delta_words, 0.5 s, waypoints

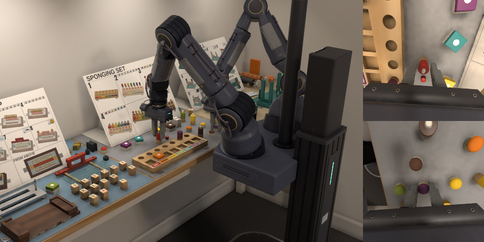R 157 822 1835, 0 100 0, -81 0 59, 24. L -84 799 1707, 0 100 0, -75 0 66, 30. Base. Camera 840, 0 40 92, 100 -1 0

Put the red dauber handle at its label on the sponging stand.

R close 24 L right 0 close 30 B500500500
